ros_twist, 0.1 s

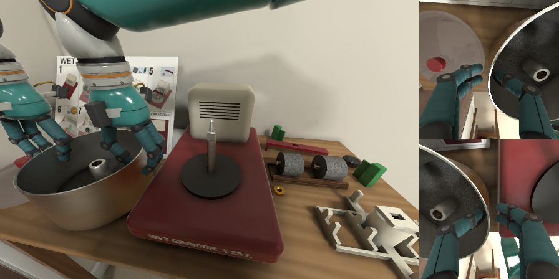R 414 128 89, 0 1 -100, -21 -98 0, 24, tips 0 -20 145, 12 20 146, -12 20 146. L 453 323 87, -1 1 -100, -21 -98 0, 22, tips 0 20 146, 12 -19 147, -12 -19 147. Base. Head -2 32. Camera 197 -4 276, 85 -4 -53, -4 -100 0

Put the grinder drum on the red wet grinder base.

right_twist: {linear: {x: -0.002, y: -0.001, z: -0.011}, angular: {x: 0.00, y: 0.00, z: 0.00}}
right_gripper: {position: 0.017}
right_thumb: {thumb_x: 0.000, thumb_y: 0.015, thumb_z: 0.000}
right_index: {index_x: 0.000, index_y: -0.016, index_z: 0.000}
right_middle: {middle_x: 0.000, middle_y: -0.016, middle_z: 0.000}
left_twist: {linear: {x: 0.002, y: 0.002, z: -0.009}, angular: {x: 0.00, y: 0.00, z: 0.00}}
left_gripper: {position: 0.012}
left_thumb: {thumb_x: 0.000, thumb_y: -0.022, thumb_z: 0.000}
left_index: {index_x: 0.000, index_y: 0.018, index_z: 0.000}
left_middle: {middle_x: 0.000, middle_y: 0.018, middle_z: 0.000}
cmd_vel: {linear: {x: 0.000, y: 0.000}, angular: {z: 0.00}}
head: {pan: 0.00, tilt: 0.00}
